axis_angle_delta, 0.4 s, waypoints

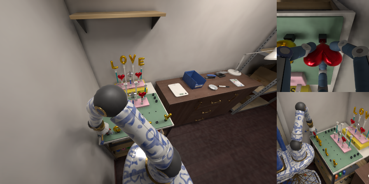R 361 306 79, 18 0 -98, 50 86 9, 33, tips 0 -23 145, 21 11 145, -22 13 146. Base. Head -14 45. Camera 19 132 814, 68 -17 -71, -24 -97 0

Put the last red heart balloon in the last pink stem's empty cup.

position: 1.1 -0.9 4.7; rotation: -0.14 -0.99 0.01 0.6; gripper: 1.6; thumb: 0.0 0.8 -0.3; index: -1.0 -0.5 -0.5; middle: 1.2 -0.7 -0.6
base: 0.0 0.0 0.0
